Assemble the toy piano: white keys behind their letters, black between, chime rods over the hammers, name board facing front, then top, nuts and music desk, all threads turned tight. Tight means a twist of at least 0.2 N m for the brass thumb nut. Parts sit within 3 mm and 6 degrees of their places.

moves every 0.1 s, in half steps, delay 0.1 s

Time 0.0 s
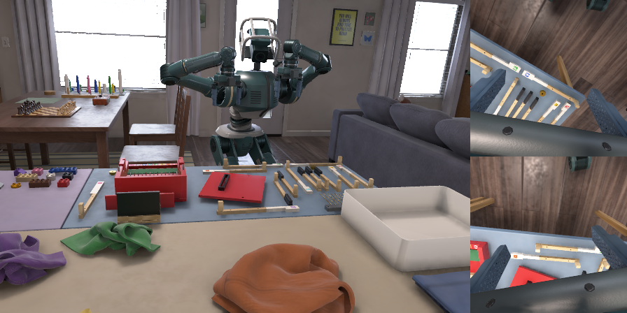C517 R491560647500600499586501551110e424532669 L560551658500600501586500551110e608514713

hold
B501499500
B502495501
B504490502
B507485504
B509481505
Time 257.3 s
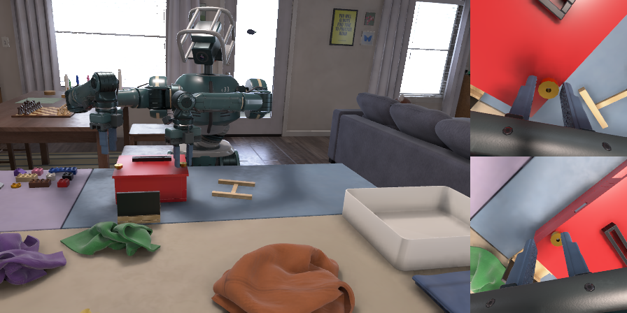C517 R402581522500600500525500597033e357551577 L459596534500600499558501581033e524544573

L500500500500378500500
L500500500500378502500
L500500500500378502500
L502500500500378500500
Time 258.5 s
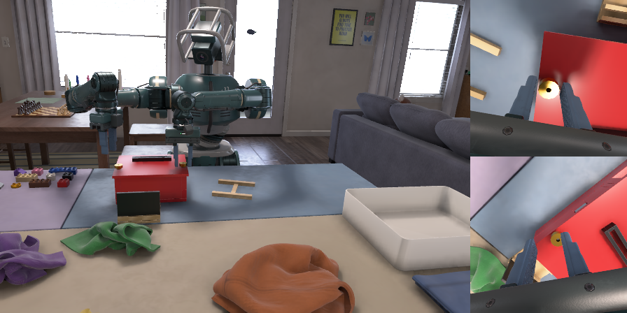C517 R402581522500600500525500597033e357551577 L459596534500600500406500467033e523540574

L498500500500376500500
L498500500500376502500
L500500500500376502500
L502500500500378500500
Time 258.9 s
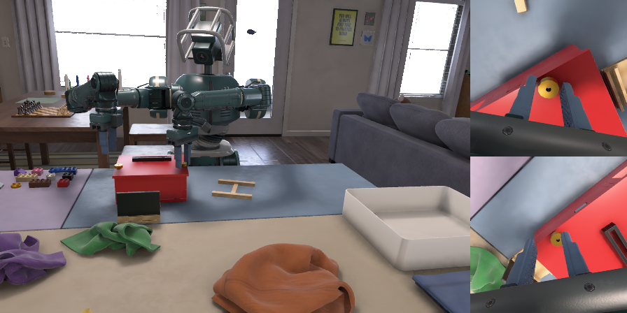C517 R402581522500600500525500597033e357551577 L459596534500600500466500406033e523539574

L500500502500396500467
L500500500500476500500
L500500500500564500500
L500500500500612500500
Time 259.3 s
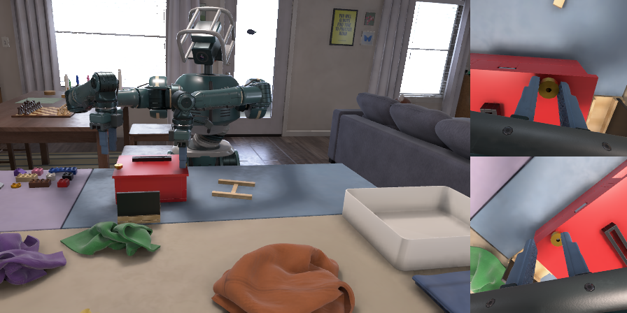C517 R402581522500600500525500597033e357551577 L459596534500600500487500401025e523538574

L500500500500622500500
L500500500500624498500
L500500500500624498500
L500500500500622498500
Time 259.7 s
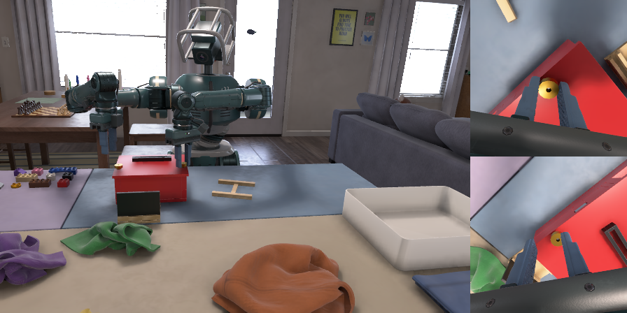C517 R402581522500600500525500597033e357551577 L459596534500600500415500447025e523540574

L500500500500624498500
L500500500500624498500
L500500500502624498500
L500500500502622498500
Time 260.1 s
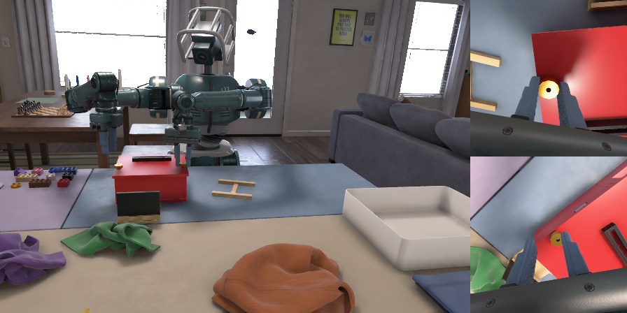C517 R402581522500600500525500597033e357551577 L459596534500600500405500532025e523541573

L500500500500622498500
L500500500500622500500
L500500500500622498500
L500500500500622498500
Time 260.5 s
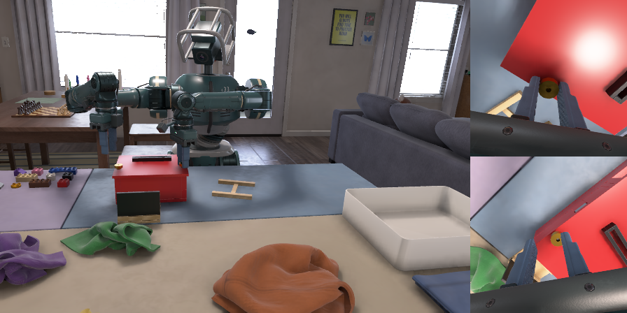C517 R402581522500600500525500597033e357551577 L459596534500600500464500593025e523543573

L500500500500622498500
L500500500500624500500
L500500500500622500500
L500500500500624498500
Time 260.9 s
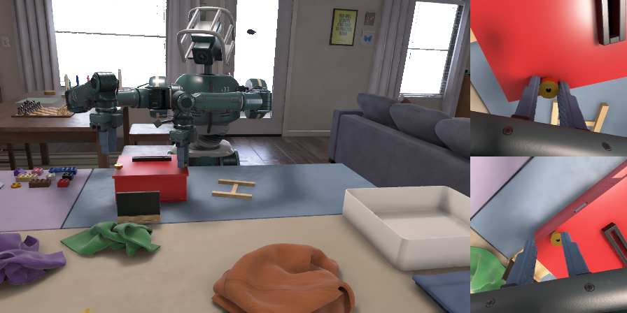C517 R402581522500600500525500597033e357551577 L459596534500600500548500587025e524544573

L500500500500624498500
L500500500500622498500
L500500500502622500500
L500500500502622498500
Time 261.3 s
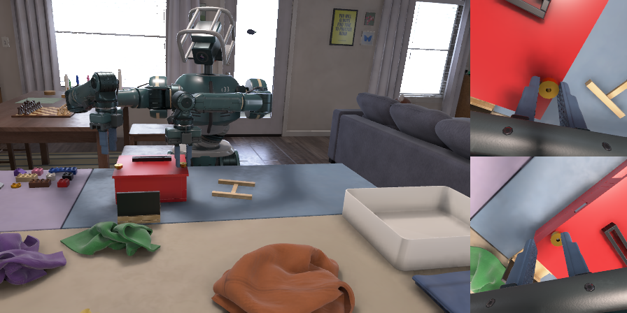C517 R402581522500600500525500597033e357551577 L459596534500600500600500507025e524545573

L500500500500624498500
L500500500500622498500
L500500500500616498500
L500500500500574498500
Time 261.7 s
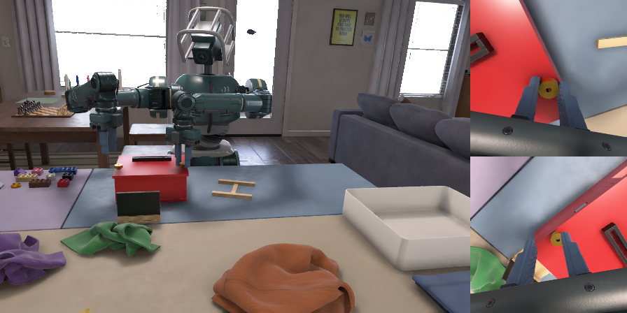C517 R402581522500600500525500597033e357551577 L459596534500600500578500437025e524545573

L500500500500530500500
hold
hold
L500500500500450500510
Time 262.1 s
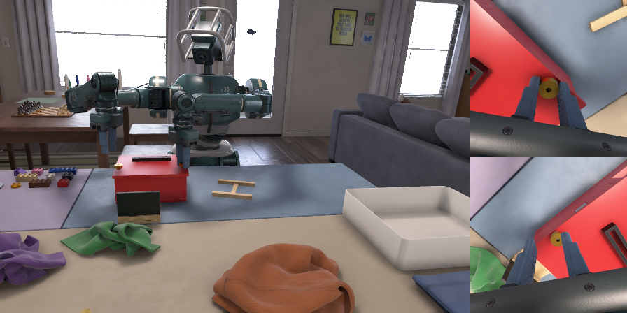C517 R402581522500600500525500597033e357551577 L459596534500600500569500427025e524545573

L500500500500402500508
L500500500500378500500
L500500500500378502500
L500500500498378502500
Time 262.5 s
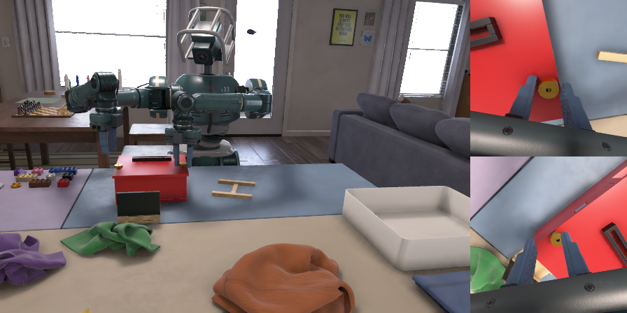C517 R402581522500600500525500597033e357551577 L459596534500600500600500496033e524545573

L502500500498376500500
L500500500500376500500
L500500500500376502500
L500500500500376502500
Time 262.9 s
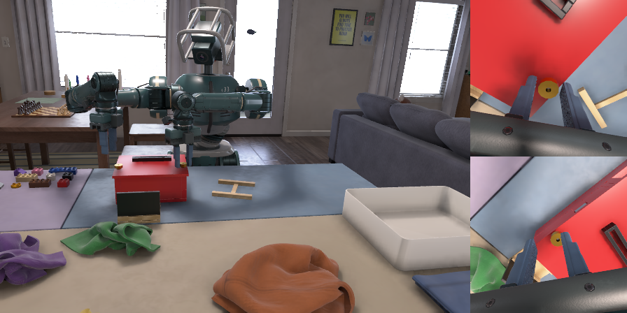C517 R402581522500600500525500597033e357551577 L459596534500600500566500575033e524544573

L500500500500376502500
L500500500500378502500
L500500500500376500500
L500500500500376500500
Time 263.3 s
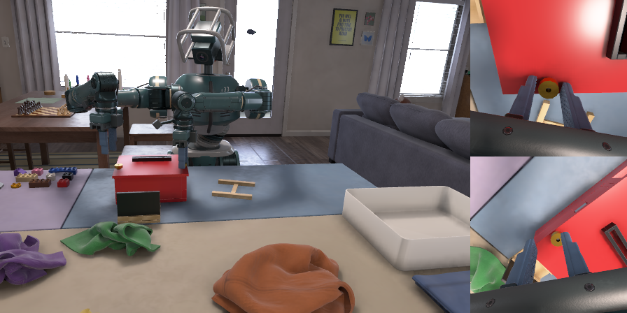C517 R402581522500600500525500597033e357551577 L459596534500600500483500599033e524543573

L500500500498376500500
L500500500498378502500
L500500500500378502500
L500500500500376502500
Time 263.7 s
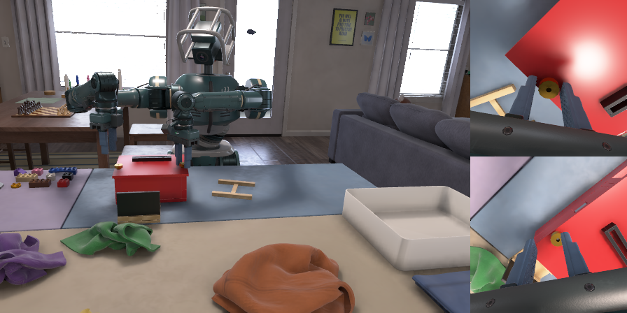C517 R402581522500600500525500597033e357551577 L459596534500600500413500550033e524542573

L500500500500376500500
L500500500500376500500
L500500500500376502500
L500500500500376502500
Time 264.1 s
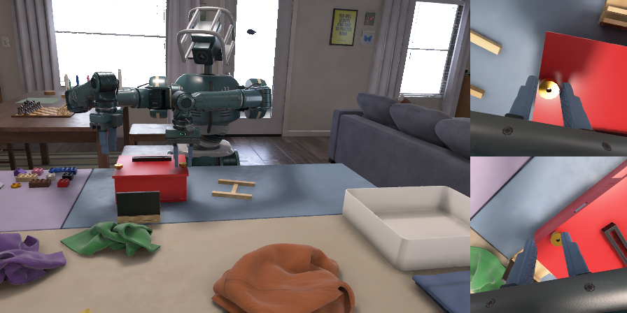C517 R402581522500600500525500597033e357551577 L459596534500600500407500464033e523540574

L500500500500392500467
L498500500500472500500
L500500500500558500500
L500500500500602500500
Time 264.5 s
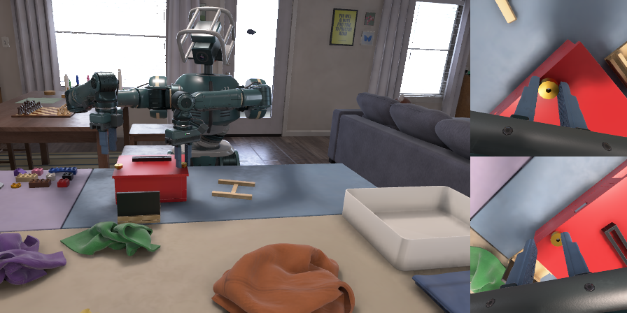C517 R402581522500600500525500597033e357551577 L459596534500600500418500443025e523540574

L500500500500610498500
L500500500500614498500
L500500500500616498500
L500500500500612498500
